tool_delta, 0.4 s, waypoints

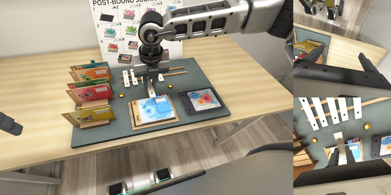R 12 371 325, 0 100 1, 98 0 21, 21. L -324 253 88, 0 100 0, -96 0 -26, 110. Base. Head -15 54. Camera 1252, 0 81 58, 100 0 0

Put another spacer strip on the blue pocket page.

R439439508500499500480 L500500500 B500500500 E501500
